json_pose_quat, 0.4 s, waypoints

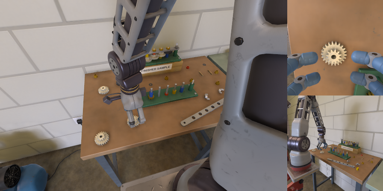R 607 130 46, 0 -1 -100, 100 8 0, 48, tips 18 -32 131, 18 32 131, -18 32 131, -18 -32 131. Base. Head -15 48. Camera 301 170 497, 65 -18 -74, -26 -97 0
{"arm": {"position": [0.607, 0.130, 0.046], "rotation": [0.002, 0.678, 0.735, -0.004], "gripper": 0.048, "thumb": [0.018, -0.032, 0.131], "index": [0.018, 0.032, 0.131], "middle": [-0.018, 0.032, 0.131], "ring": [-0.018, -0.032, 0.131]}, "base": [0.000, 0.000, 0.000], "head": [-0.265, 0.829]}

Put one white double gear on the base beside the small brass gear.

{"arm": {"position": [0.605, 0.132, -0.004], "rotation": [0.002, 0.713, 0.701, -0.001], "gripper": 0.047, "thumb": [0.018, -0.033, 0.132], "index": [0.018, 0.031, 0.131], "middle": [-0.018, 0.031, 0.131]}}
